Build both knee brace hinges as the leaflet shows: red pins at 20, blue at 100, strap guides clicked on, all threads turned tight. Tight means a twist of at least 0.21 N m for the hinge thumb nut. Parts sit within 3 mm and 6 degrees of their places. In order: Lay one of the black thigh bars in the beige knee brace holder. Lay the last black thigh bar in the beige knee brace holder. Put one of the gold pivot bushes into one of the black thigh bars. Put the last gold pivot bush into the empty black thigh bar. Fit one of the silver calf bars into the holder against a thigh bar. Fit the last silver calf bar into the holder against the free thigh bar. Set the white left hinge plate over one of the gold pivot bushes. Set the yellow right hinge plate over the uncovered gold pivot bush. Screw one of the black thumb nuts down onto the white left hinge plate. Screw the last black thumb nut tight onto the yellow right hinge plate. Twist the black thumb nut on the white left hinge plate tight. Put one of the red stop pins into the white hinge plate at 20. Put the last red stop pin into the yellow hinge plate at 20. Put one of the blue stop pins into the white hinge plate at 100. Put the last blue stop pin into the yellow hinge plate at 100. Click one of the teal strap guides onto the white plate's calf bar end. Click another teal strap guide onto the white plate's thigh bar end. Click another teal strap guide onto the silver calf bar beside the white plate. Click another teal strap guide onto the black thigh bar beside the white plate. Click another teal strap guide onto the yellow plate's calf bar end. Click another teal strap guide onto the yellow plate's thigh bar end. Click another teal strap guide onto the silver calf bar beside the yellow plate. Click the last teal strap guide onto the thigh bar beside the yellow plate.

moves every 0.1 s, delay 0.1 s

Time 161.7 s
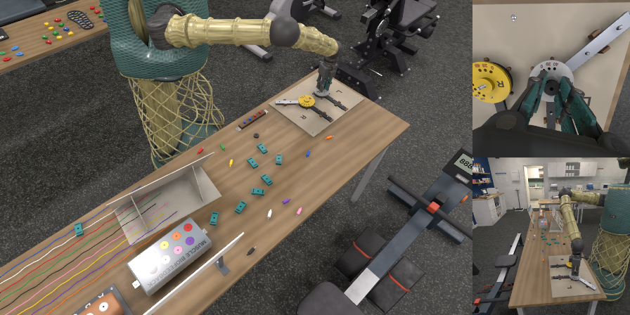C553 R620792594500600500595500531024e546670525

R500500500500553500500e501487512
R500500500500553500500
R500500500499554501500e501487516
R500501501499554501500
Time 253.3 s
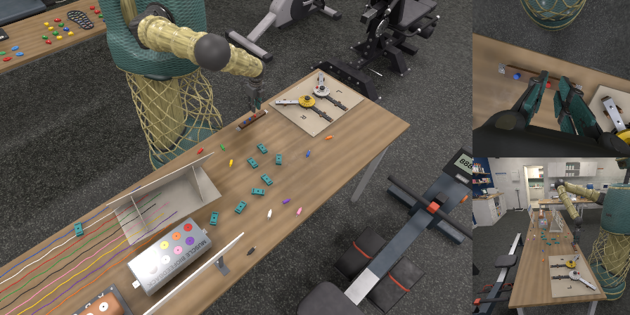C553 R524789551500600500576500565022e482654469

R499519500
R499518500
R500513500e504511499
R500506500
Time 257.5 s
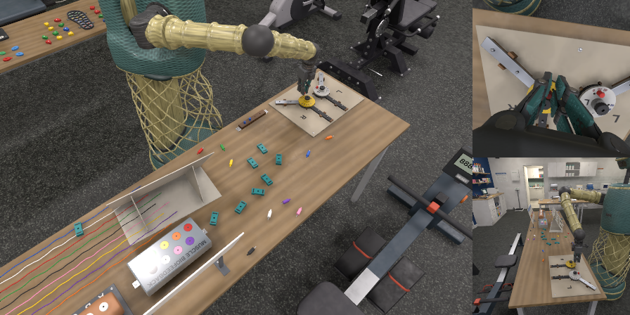C553 R590789583500600500585500552010e520668509

R500506499
R500506499
R500505500
R500506500
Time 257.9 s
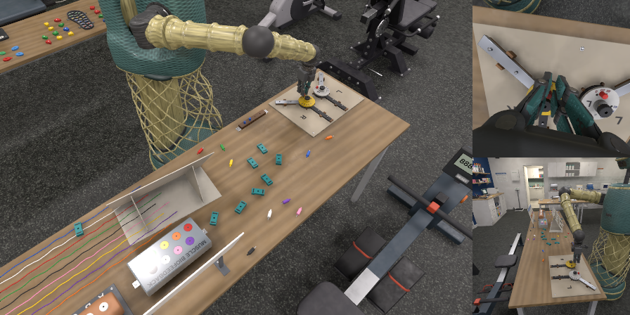C553 R590791583500600500585500552010e520669509

R500507501
R500507501
R500507500
R500505500
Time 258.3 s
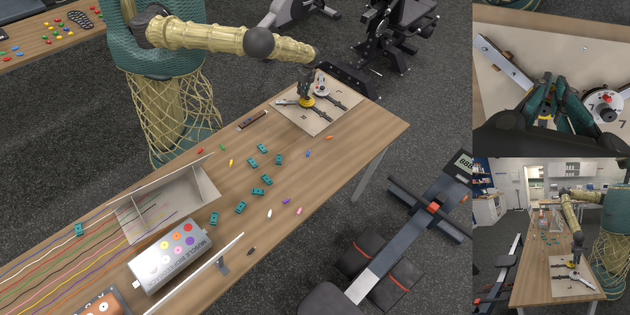C553 R591794583500600500585500552010e521671509

hold
hold
R499500501500500500510
R499500501500500500509
R500500500
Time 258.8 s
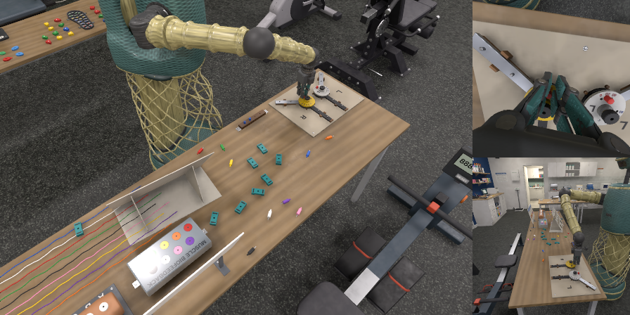C553 R590795583500600500585500552011e521671510

hold
hold
hold
R500494500e498498497
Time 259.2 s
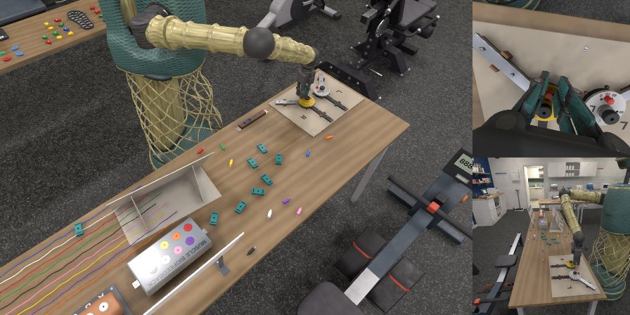C553 R590795583500600500585500552019e521671510

R499486500e496495494
R499476500
R497469499500500500503
R489473494
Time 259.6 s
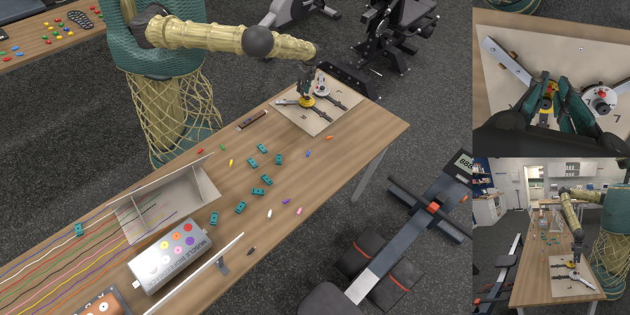C553 R590787583500600500585500552019e520668508

R479481489500499500500
R467490482500498500500e481485475
R458497476500497500500e477488469
R451500473500496501500e473487466
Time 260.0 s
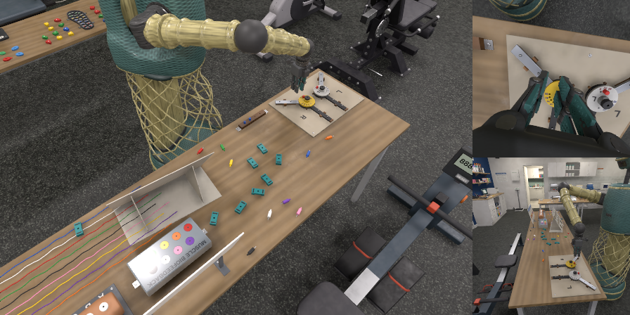C553 R579780577501600500584499554022e513659501

R447500472500496501500e471486466
R446500471500497501500e469487466
R446501471500497501500e467488467
R446501471500496501500e466489468
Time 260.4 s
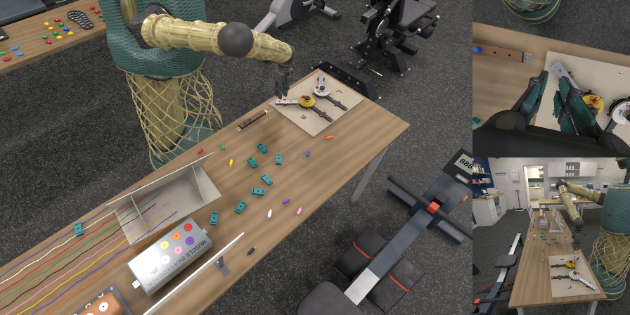C553 R556780565501600500581499558022e501653487

R446500471500496501500e464491469
R446500471499496501500e462491468
R447501472499496501500e462495470
R455501476500497501500
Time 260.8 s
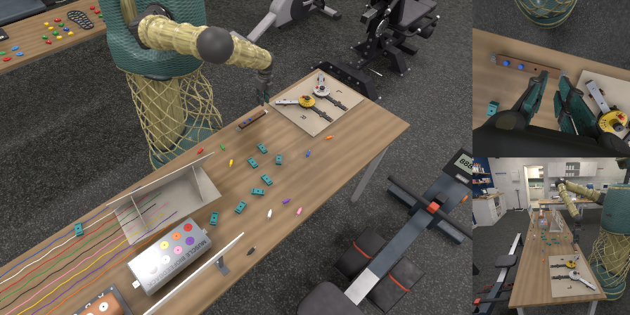C553 R532780553501600500578499563022e484649473

R464503480500498501500
R477511487
R487518493499499501500e499512494
R496519497
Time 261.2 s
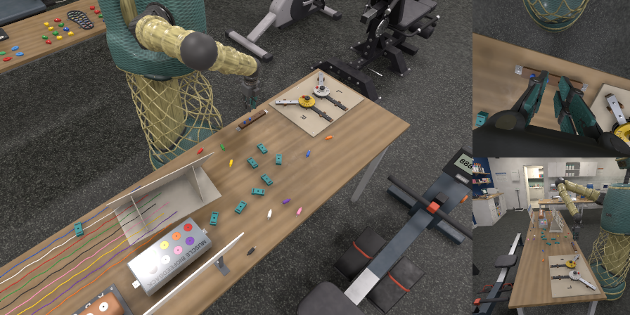C553 R518783546501600500576499565022e472649464

R499515499
R500508501
R500502501
hold
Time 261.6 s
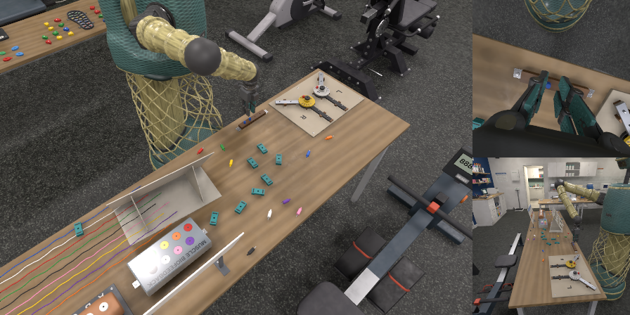C553 R517789545500600500576500565022e475653464

hold
hold
R500504500
R499509500
R499516499
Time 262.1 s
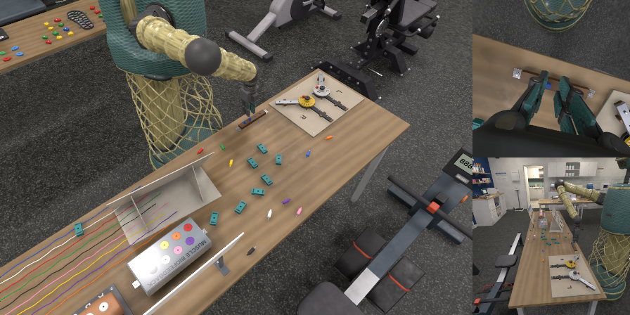C553 R517790545500600500576500565022e475653464

R499519499e506516498
R499517500
R499512500
R500506501
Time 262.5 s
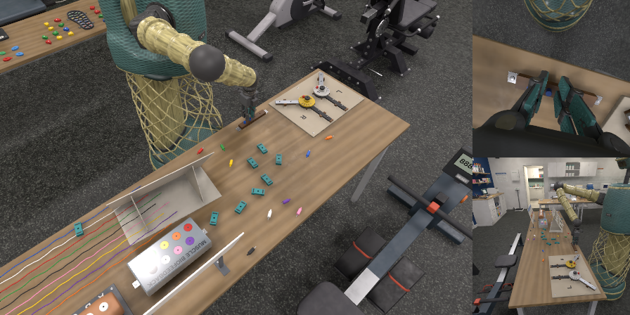C553 R517797545500600500576500565022e478659464

hold
R500500500
R500500500500500500478
R500500500
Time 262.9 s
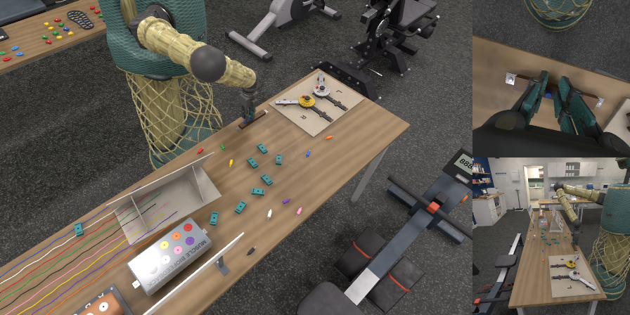C553 R517799545500600500576500565022e478660464

hold
hold
hold
hold
R500493500
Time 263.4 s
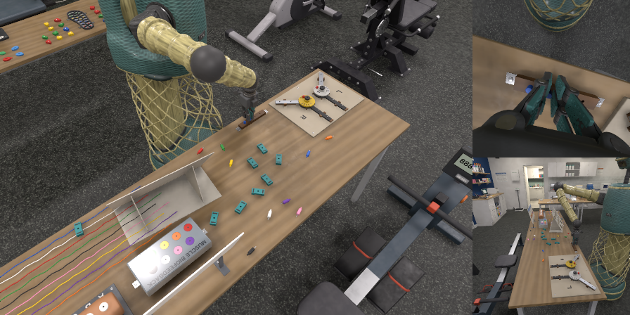C553 R517799545500600500576500565010e479660464

R500486500
R502474502500501500500e489483498
R505466503500503500500e487479499
R513466507500508500500e494479504
